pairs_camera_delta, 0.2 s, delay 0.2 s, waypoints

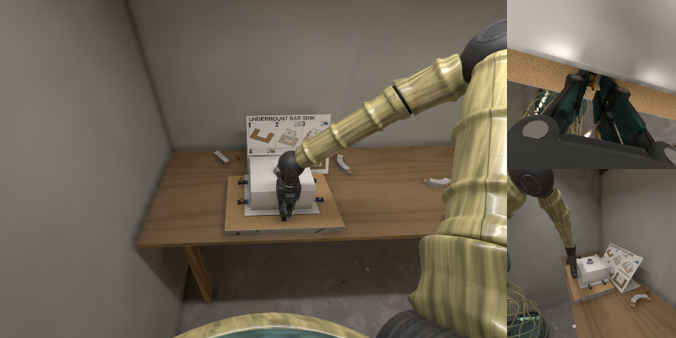R 124 157 842, 1 75 66, 100 -2 2, 17. Base. Head -19 41. Camera 1609, 0 -75 -66

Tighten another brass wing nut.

position x=+0 y=+6 z=+5 rotation rx=-0.2 ry=-26.1 rz=-23.0 | base forward=+0 left=+0 turn_left=-0.1 | head pan=+0.5 tilt=+0.5
